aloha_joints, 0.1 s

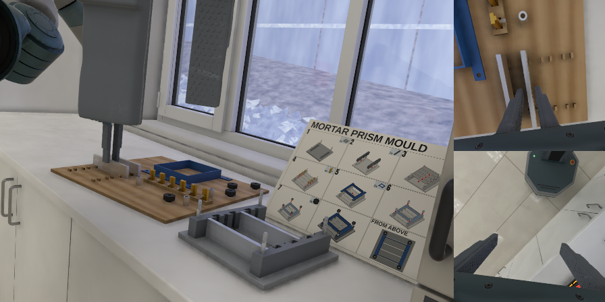R joints 116 38 -85 111 -63 101 -103, 496 -163 347, 0 0 -100, 0 100 0, 128. L joints 45 137 -104 107 -61 39 -73, -5 747 56, 1 0 -100, -43 -90 -1, 24. Torso joints 739. Base. Camera 575 -384 361, -19 96 -19, 97 21 13
[0.787, 2.385, -1.823, 1.865, -1.069, 0.687, -1.281, 0.19, 2.026, 0.660, -1.485, 1.935, -1.096, 1.771, -1.802, 1.00, 0.739, 0.000, 0.000, 0.000]

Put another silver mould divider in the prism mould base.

[0.794, 2.354, -1.858, 1.858, -1.086, 0.649, -1.267, 0.19, 2.026, 0.661, -1.485, 1.935, -1.096, 1.771, -1.803, 1.00, 0.740, 0.000, 0.000, 0.000]
